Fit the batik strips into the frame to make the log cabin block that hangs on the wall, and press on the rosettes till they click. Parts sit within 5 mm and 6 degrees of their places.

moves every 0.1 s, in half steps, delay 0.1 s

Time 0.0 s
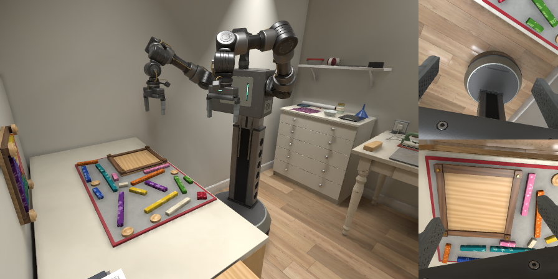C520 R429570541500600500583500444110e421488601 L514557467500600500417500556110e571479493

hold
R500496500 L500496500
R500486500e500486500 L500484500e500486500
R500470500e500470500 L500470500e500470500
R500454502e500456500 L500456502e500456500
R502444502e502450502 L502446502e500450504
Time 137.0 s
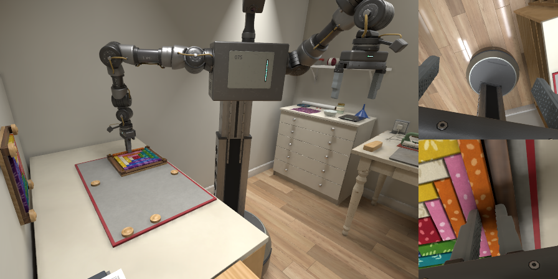C520 R387629544501600499438501578018e387498528 L608524417500600500401500488110e634447475

R500504500
hold
hold
hold
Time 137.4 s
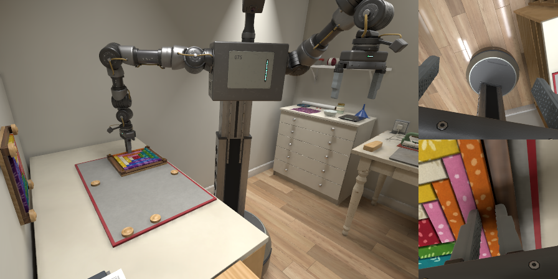C520 R387630544501600500438501578018e387499527 L608524417500600500401500488110e634447475

hold
R500500500500500500533
hold
hold
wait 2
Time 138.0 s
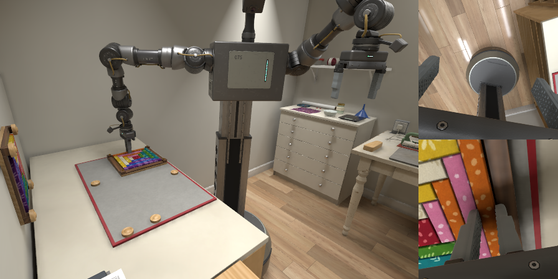C520 R387630544501600499438501578018e387499527 L608524417500600500401500488110e634447475

hold
hold
hold
R500496498
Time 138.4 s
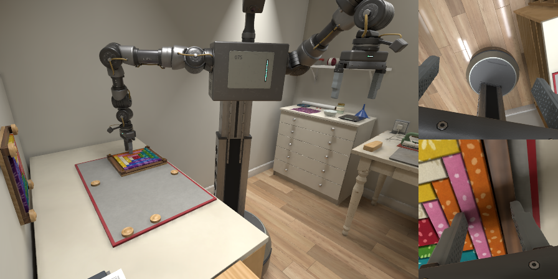C520 R387630544501600499438501578051e387499527 L608524417500600500401500488110e634447475

R498472490
R497450474500502500500
R491452444
R488472416500504500500
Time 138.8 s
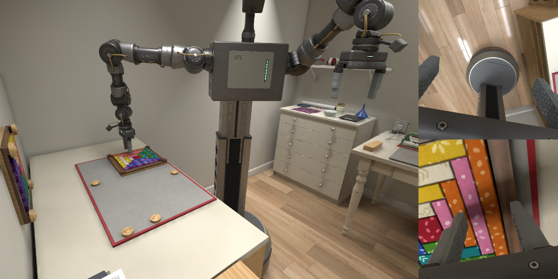C520 R387625542501600500438501578051e388493529 L608524417500600500401500488110e634447475

R483490397
R479498391502504500500
R477500387
R479500387500504500500
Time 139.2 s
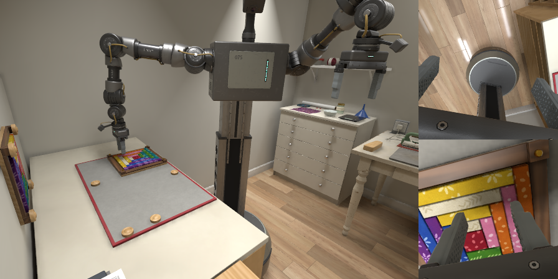C520 R385621526501600499439501580051e388489530 L608524417500600500401500488110e634447475

R481498389
R483500389500504500500
R481500389500504500500
R481502387500504500500
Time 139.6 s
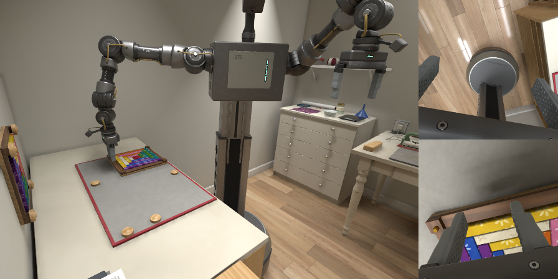C520 R380621501501600500441501581051e388494526 L608524417500600500401500488110e634447475

R481504387500504502500
R481506391500504502500
R483508405500504500500
R486510423500504500500
